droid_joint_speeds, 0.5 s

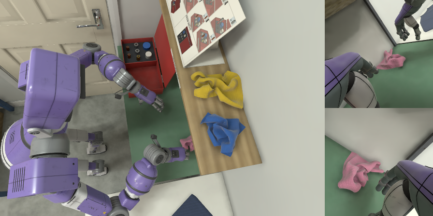R joints 65 33 -41 113 19 -88 48, 561 -139 108, 12 0 -99, 99 -5 12, 47, tips 15 18 125, 21 79 126, 4 80 126, -12 79 122. L joints 54 52 -33 137 40 -68 30, 459 116 152, 22 -13 -97, -83 49 -26, 96, tips 15 12 123, 21 -106 124, 4 -106 125, -13 -107 122. Torso joints 418. Base. Camera 364 -247 1113, 15 34 -93, 98 -15 11

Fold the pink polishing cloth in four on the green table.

[0.17, -0.34, -0.12, -0.48, -0.10, -0.02, 0.05, 0.64, 0.001, 0.002, -0.001, 0.000, -0.006, -0.001, 0.000, -0.002, -0.001, 0.000, -0.003, 0.000, 0.00, 0.00, 0.00, 0.00, 0.00, 0.00, 0.00, 0.00, 0.000, 0.000, 0.000, 0.000, 0.000, 0.000, 0.000, 0.000, 0.000, 0.000, 0.000, 0.000, 0.000, 0.000, 0.000, 0.000]
